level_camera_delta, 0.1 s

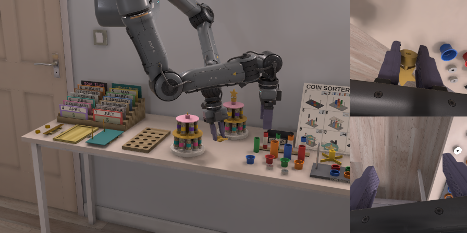R 315 537 1516, 0 100 0, 9 0 100, 94. L 181 716 1817, 16 98 -15, 96 -12 25, 25. Base. Camera 824, 0 32 95, 100 1 0

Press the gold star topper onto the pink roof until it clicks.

R500500500 L490483510484511498491 B500500500
